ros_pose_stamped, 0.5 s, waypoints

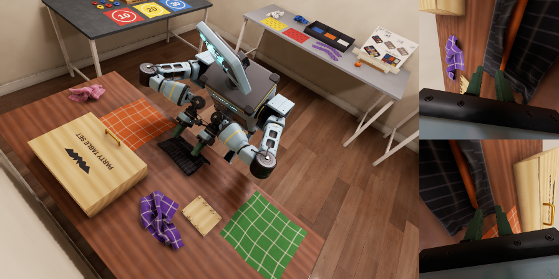R 465 -85 79, 71 -1 -70, 70 -8 71, 24. L 476 65 79, 72 -1 -70, -69 9 -72, 24. Base. Camera 1048 412 1005, -58 -29 -76, -63 75 19
right_pose: {position: {x: 0.4651, y: -0.0847, z: 0.0785}, orientation: {x: 0.679, y: 0.623, z: 0.280, w: 0.267}}
right_gripper: {position: 0.0240}
left_pose: {position: {x: 0.4758, y: 0.0645, z: 0.0792}, orientation: {x: -0.620, y: 0.681, z: -0.266, w: 0.285}}
left_gripper: {position: 0.0240}
base: {forward: 0.0000, left: 0.0000, turn_left: 0.000}

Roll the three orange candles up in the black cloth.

right_pose: {position: {x: 0.4691, y: -0.0831, z: 0.0933}, orientation: {x: 0.715, y: 0.651, z: 0.182, w: 0.178}}
left_pose: {position: {x: 0.4801, y: 0.0667, z: 0.0941}, orientation: {x: -0.651, y: 0.714, z: -0.175, w: 0.189}}
